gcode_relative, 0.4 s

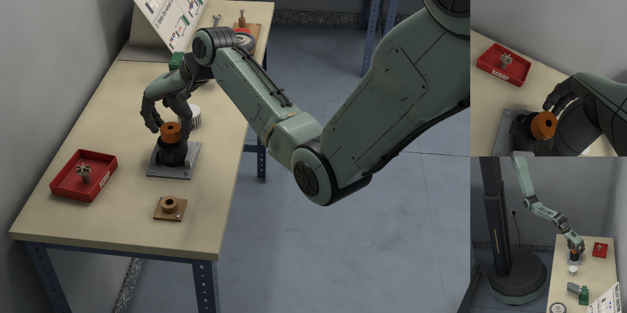R 523 -434 933, 0 -1 -100, 91 -42 0, 54, tips 19 19 148, 31 92 150, 8 93 150, -13 48 80. Camera 253 468 1657, 10 -74 -66, -99 -11 -3

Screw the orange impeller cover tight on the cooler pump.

G91 G1 X0.1 Y-0.2 Z0.6 A0.1 B-0.1 C30.1 S54.4
